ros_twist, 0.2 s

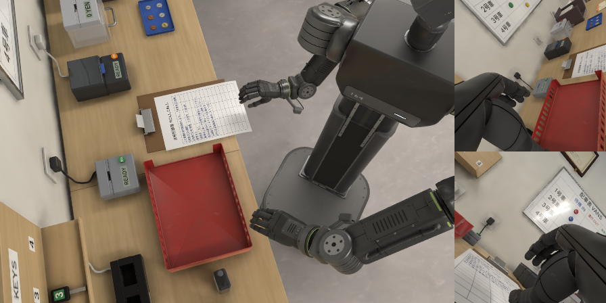R 110 -368 61, 55 -61 -57, 38 -42 82, 42, tips 13 12 105, 17 66 106, 3 67 105, -11 67 102, -24 68 92. L 516 -91 343, -6 -22 -97, 4 97 -23, 81, tips 13 11 103, 18 -89 104, 4 -89 105, -11 -90 102, -24 -88 86. Camera 801 -79 1313, -37 -19 -91, -49 87 2

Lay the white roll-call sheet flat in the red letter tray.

right_twist: {linear: {x: -0.006, y: 0.012, z: -0.107}, angular: {x: -0.10, y: -0.07, z: -0.19}}
right_gripper: {position: 0.042}
right_thumb: {thumb_x: 0.000, thumb_y: 0.000, thumb_z: 0.000}
right_index: {index_x: 0.000, index_y: 0.000, index_z: 0.000}
right_middle: {middle_x: 0.000, middle_y: 0.000, middle_z: 0.000}
right_ring: {ring_x: 0.000, ring_y: 0.000, ring_z: 0.000}
right_little: {little_x: 0.000, little_y: 0.000, little_z: 0.000}
left_twist: {linear: {x: 0.133, y: 0.059, z: 0.039}, angular: {x: 0.13, y: 0.03, z: -0.01}}
left_gripper: {position: 0.081}
left_thumb: {thumb_x: 0.000, thumb_y: 0.000, thumb_z: 0.000}
left_index: {index_x: 0.000, index_y: 0.000, index_z: 0.000}
left_middle: {middle_x: 0.000, middle_y: 0.000, middle_z: 0.000}
left_ring: {ring_x: 0.000, ring_y: 0.000, ring_z: 0.000}
left_little: {little_x: 0.000, little_y: 0.000, little_z: 0.000}
